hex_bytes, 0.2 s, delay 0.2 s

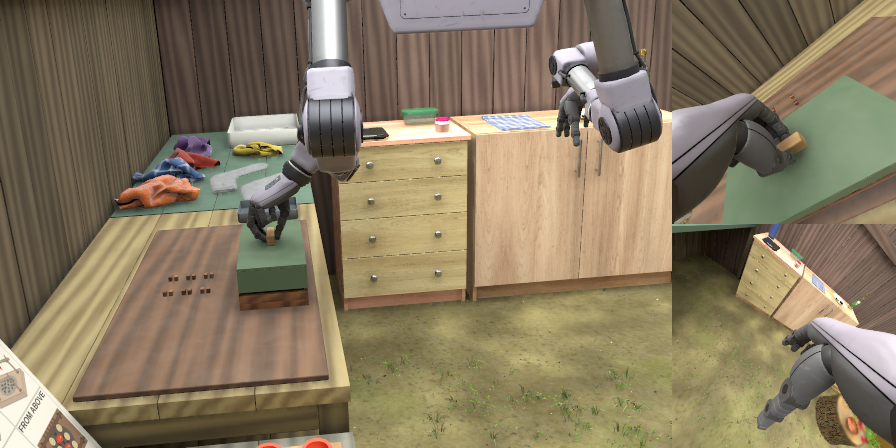R 555 356 1682, 0 100 0, 4 0 100, 96, tips 15 -12 123, 26 105 124, 5 106 125, -16 106 122, -40 102 103. L -166 482 1421, -4 100 1, 100 3 8, 11, tips 15 -34 124, 22 -60 125, 5 -60 126, -12 -42 56, -28 -40 51. Base. Camera 600, -2 31 95, 100 5 0

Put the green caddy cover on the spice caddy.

8008008008008008000008008008008008008008008008008008008008008008007FF80C82F800800800FFD800800800800800800800800800800800800800800800800800800
